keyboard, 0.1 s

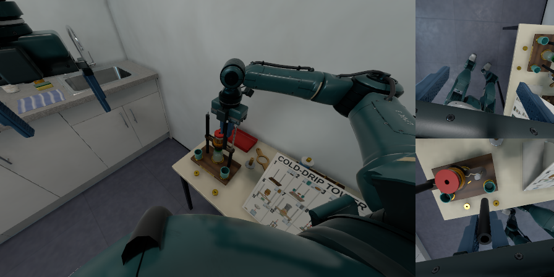R 68 346 381, 1 100 0, 76 0 -65, 17. L -258 152 212, 0 100 0, 79 0 61, 110. Base. Head -18 45. Camera 665, 0 71 71, 100 0 0

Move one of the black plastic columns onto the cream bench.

R> a5 f23 s5 x16
